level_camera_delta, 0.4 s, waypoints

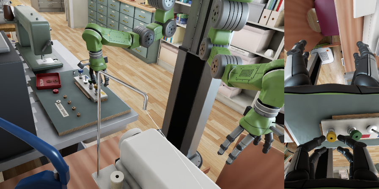R -153 521 924, 11 99 8, -58 0 82, 29, tips 18 -23 147, 18 23 147, -18 23 147, -18 -23 147. L 366 444 458, 0 100 0, -93 0 -38, 126, tips 18 74 147, 18 -74 147, -18 -74 147, -18 74 147. Base. Camera 625, 6 52 85, 99 -12 0

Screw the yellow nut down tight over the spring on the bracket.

R494503504500451500501t500500500i500500500m500500500r500500500 L500500500 B500500500
